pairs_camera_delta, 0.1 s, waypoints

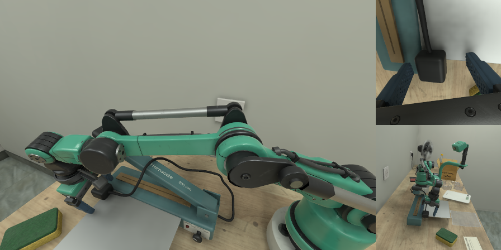R -220 166 362, 4 72 69, -20 68 -70, 69. Camera 409, 0 -85 -52

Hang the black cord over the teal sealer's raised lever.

position x=+0 y=-2 z=-1 rotation rx=+0.0 ry=-0.1 rz=+0.1
